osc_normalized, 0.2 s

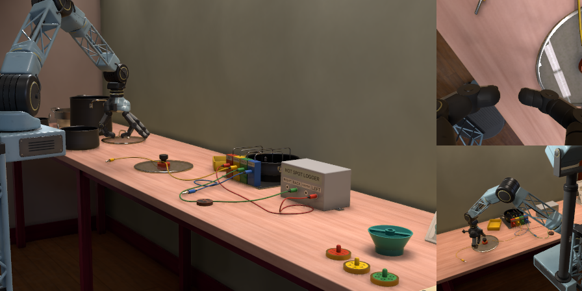R 673 438 135, -1 -2 -100, 80 -61 1, 22, tips 0 -24 158, 30 124 157, 0 22 160, -30 121 160. Camera -657 -1929 559, 61 77 -17, 78 -62 0

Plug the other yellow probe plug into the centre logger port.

[0.009, 0.275, -0.122, 0.000, -0.008, -0.297, 0.70, 0.000, 0.000, 0.000, 0.000, 0.000, 0.000, 0.000, 0.000, 0.000, 0.000, 0.000, 0.000]
